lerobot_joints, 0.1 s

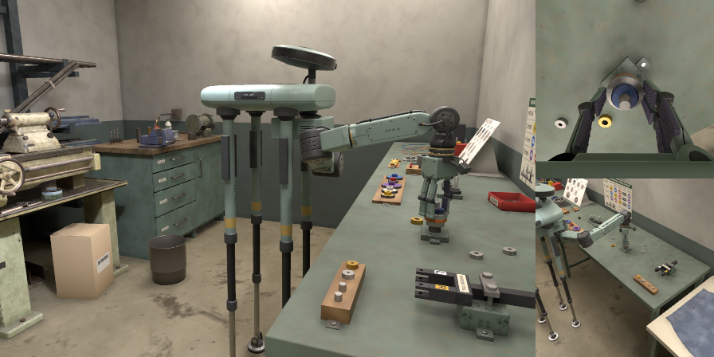R joints 90 106 -78 88 106 -103 -135, 612 -367 939, 0 0 -100, -68 -73 0, 57. Torso joints 573. Base. Camera 560 -1507 1241, -36 91 -20, 93 36 0
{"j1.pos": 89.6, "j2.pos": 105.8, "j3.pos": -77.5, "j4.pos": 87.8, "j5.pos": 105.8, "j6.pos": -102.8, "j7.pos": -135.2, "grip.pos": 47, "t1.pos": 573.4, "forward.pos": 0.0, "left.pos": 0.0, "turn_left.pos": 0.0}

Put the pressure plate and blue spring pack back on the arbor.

{"j1.pos": 89.6, "j2.pos": 105.8, "j3.pos": -77.6, "j4.pos": 87.9, "j5.pos": 105.8, "j6.pos": -102.7, "j7.pos": -135.1, "grip.pos": 60, "t1.pos": 573.3, "forward.pos": 0.0, "left.pos": 0.0, "turn_left.pos": 0.0}
